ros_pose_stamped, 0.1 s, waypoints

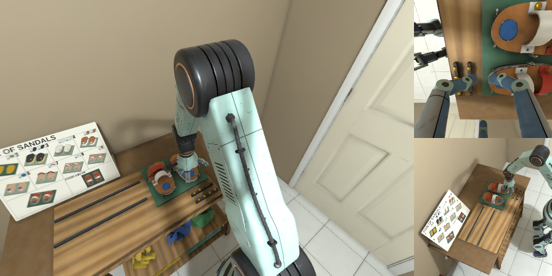R 368 -180 112, 0 0 -100, 66 -75 0, 80, tips 0 -21 147, 18 10 146, -88 51 135. Base. Camera 23 142 737, 46 -61 -65, -80 -60 0
pose: {position: {x: 0.3684, y: -0.1796, z: 0.1123}, orientation: {x: -0.936, y: -0.351, z: -0.001, w: 0.002}}
gripper: {position: 0.0799}
thumb: {thumb_x: 0.0000, thumb_y: -0.0207, thumb_z: 0.1465}
index: {index_x: 0.0184, index_y: 0.0100, index_z: 0.1463}
middle: {middle_x: -0.0883, middle_y: 0.0514, middle_z: 0.1351}
base: {forward: 0.0000, left: 0.0000, turn_left: 0.000}

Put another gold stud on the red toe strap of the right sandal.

pose: {position: {x: 0.3012, y: -0.2201, z: 0.1081}, orientation: {x: -0.937, y: -0.351, z: 0.003, w: 0.001}}
gripper: {position: 0.0801}
thumb: {thumb_x: 0.0000, thumb_y: -0.0205, thumb_z: 0.1466}
index: {index_x: 0.0181, index_y: 0.0099, index_z: 0.1464}
middle: {middle_x: -0.0885, middle_y: 0.0516, middle_z: 0.1348}
base: {forward: 0.0000, left: 0.0003, turn_left: 0.000}
